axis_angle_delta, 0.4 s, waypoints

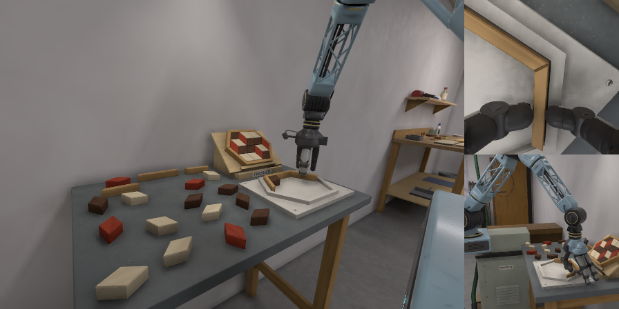R 540 -431 39, 0 4 -100, 37 -93 -3, 11, tips 0 -20 159, 30 107 170, 0 14 161, -30 106 170. Base. Camera 183 343 295, 68 -69 -24, -70 -71 7

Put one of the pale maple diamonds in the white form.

position: 0.0 0.1 0.8; rotation: 0.00 0.04 -1.00 0.2; gripper: 4.0; thumb: 0.0 -1.5 0.1; index: 0.0 1.6 -1.3; middle: 0.0 1.7 0.0; ring: 0.0 1.7 -1.3
